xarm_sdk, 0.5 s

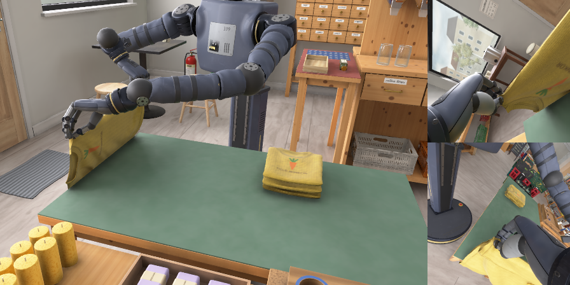R 413 -143 182, 0 -1 -100, -37 93 -1, 0, tips 17 46 121, 18 60 126, 4 54 125, -13 50 122, -27 52 110. L 771 2 180, 54 -19 -82, -33 85 -42, 0, tips 17 -48 121, 22 -61 127, 4 -50 123, -13 -50 122, -28 -52 110. Base. Camera 1229 832 583, -72 -55 -43, -62 78 3
right.set_servo_cartesian([413.4, -143.4, 181.6, -179.3, 0.0, -158.2])
right.set_gripper_position(0)
right.move_thumb(16.8, 46.3, 121.4)
right.move_index(17.6, 60.2, 126.4)
right.move_middle(4.3, 54.1, 125.0)
right.move_ring(-12.9, 49.6, 121.8)
right.move_little(-27.2, 51.8, 109.6)
left.set_servo_cartesian([770.6, 1.7, 180.2, -153.1, 23.3, -147.2])
left.set_gripper_position(0)
left.move_thumb(16.6, -48.5, 120.6)
left.move_index(22.5, -60.7, 126.7)
left.move_middle(3.8, -50.4, 123.1)
left.move_ring(-12.6, -49.7, 122.0)
left.move_little(-27.9, -51.5, 109.6)
base.move(0.0, 0.0, 0.0)

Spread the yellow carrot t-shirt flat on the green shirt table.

right.set_servo_cartesian([386.7, -77.8, 167.4, -177.2, 0.0, -158.1])
right.move_thumb(19.6, 72.3, 106.4)
right.move_index(19.9, 35.5, 116.1)
right.move_middle(4.7, 45.8, 120.6)
right.move_ring(-12.8, 49.1, 121.6)
right.move_little(-28.0, 52.4, 109.6)
left.set_servo_cartesian([745.9, 65.1, 166.2, -155.9, 21.1, -149.2])
left.move_thumb(19.7, -72.1, 106.8)
left.move_index(19.6, -36.3, 116.4)
left.move_middle(4.6, -44.4, 120.0)
left.move_ring(-12.6, -50.4, 122.0)
left.move_little(-27.8, -52.3, 109.6)
